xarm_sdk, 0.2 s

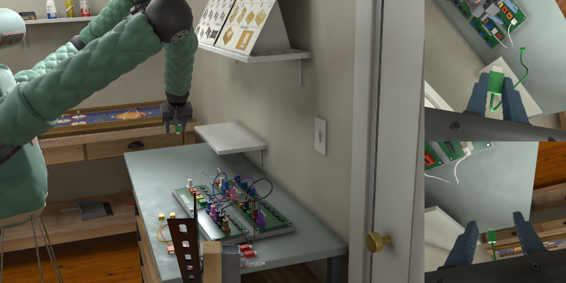R 652 169 293, 5 59 -81, -100 7 0, 49. L 643 262 611, 31 -16 -94, -52 80 -31, 19. Base. Camera 262 -1561 745, 28 92 -28, 95 -31 -5
right.set_servo_cartesian([651.6, 169.0, 293.3, -179.9, 36.1, -94.2])
right.set_gripper_position(377)
left.set_servo_cartesian([642.9, 262.4, 610.9, -162.0, 9.5, -144.0])
left.set_gripper_position(146)
base.move(0.0, 0.0, 0.0)

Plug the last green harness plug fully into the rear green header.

right.set_servo_cartesian([651.1, 169.5, 293.4, -179.8, 36.0, -94.1])
left.set_servo_cartesian([642.3, 263.2, 610.8, -161.9, 9.5, -144.0])
left.set_gripper_position(0)
